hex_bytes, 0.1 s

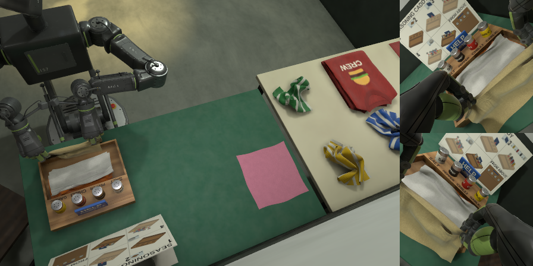R -482 1120 430, 0 100 0, 52 0 -86, 0, tips 18 47 121, 23 59 126, 6 54 124, -10 42 56, -22 42 51. L -312 1120 503, 0 100 0, -26 0 96, 0, tips 16 -49 122, 26 -48 125, 6 -48 123, -10 -43 56, -22 -42 51. Base. Camera 1216, 10 89 44, 99 -11 0

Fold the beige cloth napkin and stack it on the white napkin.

7EB89F82A7CE806804FF18008008008008008008008008008008008008008008007EC75982882F7FC7FFFFF800800800800800800800800800800800800800800800800800800
